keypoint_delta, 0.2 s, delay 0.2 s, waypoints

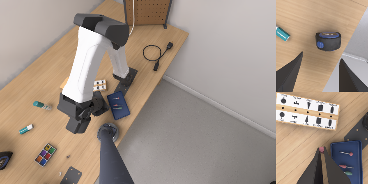R -204 545 196, -2 94 35, 86 -16 48, 9. L -631 506 -86, 0 100 -1, -43 -1 -90, 75. Camera 619, 0 93 36, 100 0 0

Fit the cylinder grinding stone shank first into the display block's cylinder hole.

R495505503483475550479480538 L500500500
